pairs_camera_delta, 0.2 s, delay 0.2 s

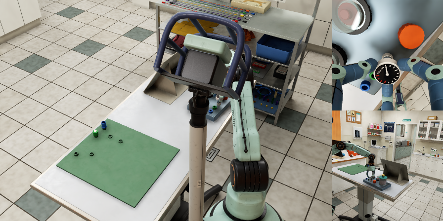R 285 -74 1852, 1 77 64, 86 32 -40, 34, tips 0 -25 146, 21 12 146, -22 12 146. Base. Camera 1225, 0 -76 -64

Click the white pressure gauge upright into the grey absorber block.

position x=+0 y=+8 z=+7 grip=-15 thumb thumb_x=+0 thumb_y=+17 thumb_z=-8 index index_x=-20 index_y=-13 index_z=-10 middle middle_x=+20 middle_y=-13 middle_z=-11
